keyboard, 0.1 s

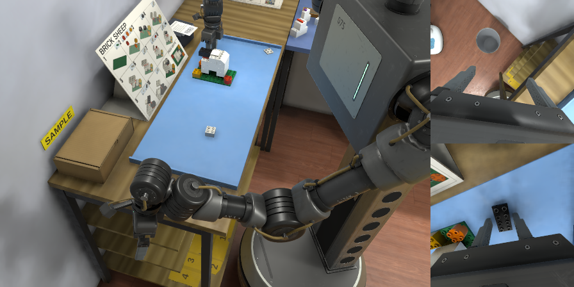R 13 900 1334, 0 100 0, 42 0 91, 45. L -162 815 430, -24 97 -5, -19 1 98, 110. Base. Camera 927, 2 75 67, 100 -3 0

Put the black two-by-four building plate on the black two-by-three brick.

-
